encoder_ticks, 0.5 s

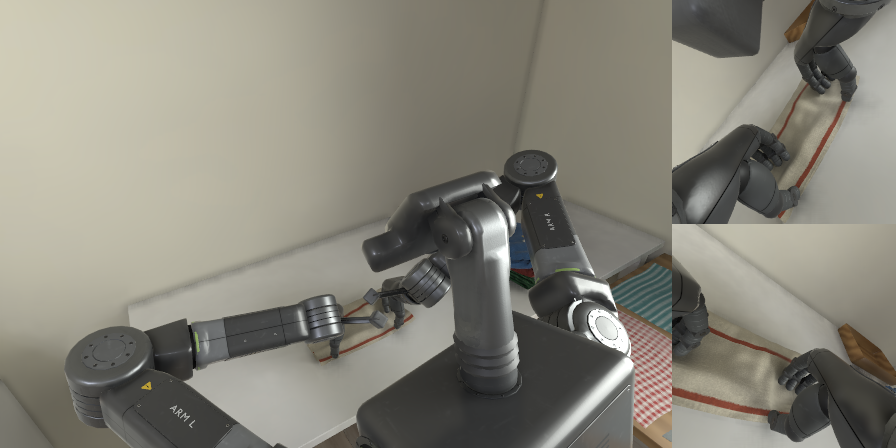R joints 136 39 -122 141 59 -85 124, 440 -166 19, 6 -2 -100, 94 -33 6, 36, tips 15 21 124, 21 72 126, 4 72 125, -13 73 122, -28 75 109. L joints 117 29 -102 128 53 -64 77, 450 -10 19, 5 -3 -100, -83 56 -6, 36, tips 15 -21 124, 21 -73 126, 4 -72 125, -12 -73 122, -28 -75 109. Torso joints 115. Base. Camera -58 285 675, 73 -45 -51, -55 -84 -5
3591,2491,655,3654,2714,1080,3457,36,15,21,124,21,72,126,4,72,125,-13,73,122,-28,75,109,3382,2379,882,3504,2656,1319,2922,36,15,-21,124,21,-73,126,4,-72,125,-12,-73,122,-28,-75,109,115,0,0,2048

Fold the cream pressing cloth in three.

3578,2489,648,3651,2697,1081,3462,36,15,21,124,21,72,126,4,73,125,-13,73,122,-28,75,109,3374,2377,878,3502,2646,1320,2923,36,15,-21,124,21,-73,126,4,-73,125,-12,-72,121,-28,-75,109,115,0,0,2048
